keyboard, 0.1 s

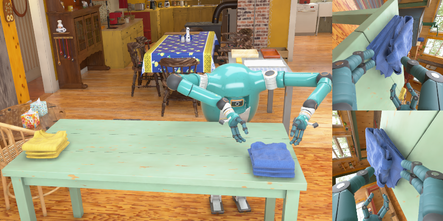R 370 781 1647, 34 48 -81, -20 88 43, 51, tips 0 -34 146, 12 34 147, -12 33 147. L 615 791 1612, -57 50 -65, -33 -87 -37, 50, tips 0 34 145, 12 -33 146, -12 -33 147. Base. Camera 1661, -2 35 94, 100 4 0

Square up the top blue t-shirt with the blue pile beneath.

R> a3 s6 i1 q3 j1 x1 L> d1 s7 e3 l1 x1
